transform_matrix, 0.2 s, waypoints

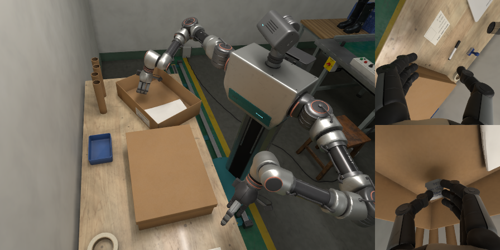R 358 -602 83, 25 -18 -95, 58 82 0, 17, tips 0 -18 145, 23 14 146, 0 16 147, -23 15 146. L 557 295 204, 49 3 -87, 86 14 49, 82, tips 0 51 145, 23 -49 147, 0 -49 147, -23 -49 147. Base. Camera 945 404 1022, -49 -48 -73, -76 64 9
right matrix: -0.780 0.575 0.246 0.358 0.548 0.818 -0.176 -0.602 -0.302 -0.003 -0.953 0.083; gripper: 0.017; thumb: 0.000 -0.018 0.145; index: 0.023 0.014 0.146; middle: 0.000 0.016 0.147; ring: -0.023 0.015 0.146
left matrix: -0.139 0.859 0.493 0.557 0.989 0.141 0.033 0.295 -0.041 0.492 -0.869 0.204; gripper: 0.082; thumb: 0.000 0.051 0.145; index: 0.023 -0.049 0.147; middle: 0.000 -0.049 0.147; ring: -0.023 -0.049 0.147
base: 0.000 0.000 0.000

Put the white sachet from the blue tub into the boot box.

right matrix: -0.790 0.576 0.209 0.347 0.557 0.818 -0.147 -0.606 -0.256 0.000 -0.967 0.058; gripper: 0.014; thumb: 0.000 -0.017 0.145; index: 0.023 0.015 0.146; middle: 0.000 0.014 0.146
left matrix: -0.139 0.859 0.493 0.557 0.989 0.141 0.034 0.295 -0.040 0.492 -0.870 0.204
